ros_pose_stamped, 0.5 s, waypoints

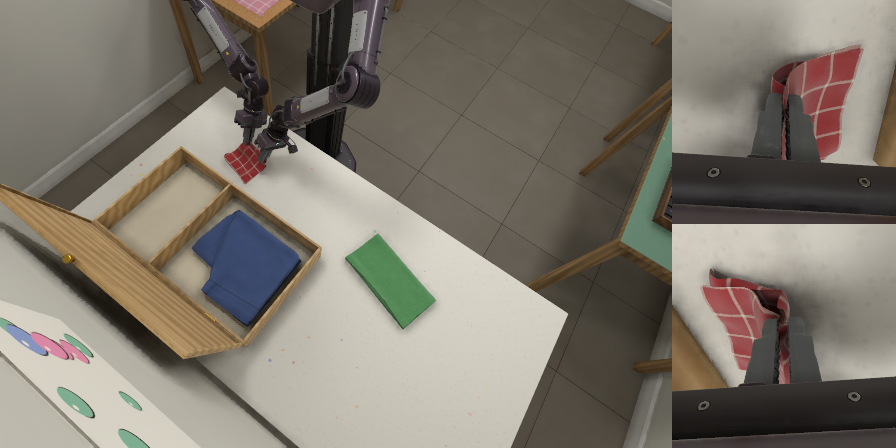R 372 -21 44, 47 8 -88, -87 22 -44, 7. L 396 73 43, 40 -21 -89, 87 -22 44, 3. Base. Camera 937 681 1208, -39 -19 -90, -59 80 9
right_pose: {position: {x: 0.3720, y: -0.0212, z: 0.0441}, orientation: {x: -0.611, y: 0.753, z: -0.119, w: 0.212}}
right_gripper: {position: 0.0070}
left_pose: {position: {x: 0.3958, y: 0.0734, z: 0.0432}, orientation: {x: 0.774, y: 0.589, z: 0.099, w: 0.210}}
left_gripper: {position: 0.0031}
base: {forward: 0.0000, left: 0.0000, turn_left: 0.000}

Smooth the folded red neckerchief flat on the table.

right_pose: {position: {x: 0.3590, y: -0.0178, z: 0.0302}, orientation: {x: -0.610, y: 0.749, z: -0.132, w: 0.221}}
right_gripper: {position: 0.0074}
left_pose: {position: {x: 0.3835, y: 0.0771, z: 0.0293}, orientation: {x: 0.771, y: 0.585, z: 0.110, w: 0.225}}
left_gripper: {position: 0.0000}
base: {forward: 0.0000, left: -0.0001, turn_left: 0.000}
